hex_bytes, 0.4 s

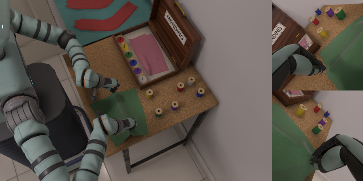R -37 1118 363, 1 100 0, 92 -1 38, 0, tips 14 35 102, 17 47 104, 4 45 105. L -113 1119 544, 1 100 0, -92 1 -39, 0, tips 9 -41 103, 18 -40 105, 4 -50 106. Base. Camera 1189, 0 90 44, 100 0 0

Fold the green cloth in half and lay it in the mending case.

8028047C6800800800FFF8008008008008008008008008007FB8067C9800800800FFF7F480A7F38008008007FF80D801800800800
